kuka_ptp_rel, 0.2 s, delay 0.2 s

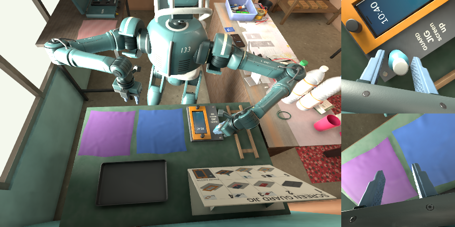R joints 101 45 -84 129 -75 96 -95, 323 -141 178, 0 0 -100, 0 100 0, 46. L joints 92 85 -101 123 -75 80 -84, 308 309 64, -16 -30 -94, -88 47 0, 46. Torso joints 290. Base. Camera 692 115 798, -48 -8 -87, -23 97 4

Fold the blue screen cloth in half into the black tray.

R: PTP_REL {A1 -0.12, A2 -0.46, A3 -0.98, A4 -0.48, A5 -0.80, A6 -0.71, A7 11.14}
L: PTP_REL {A1 2.32, A2 0.44, A3 3.01, A4 -1.27, A5 2.95, A6 4.78, A7 -0.34}
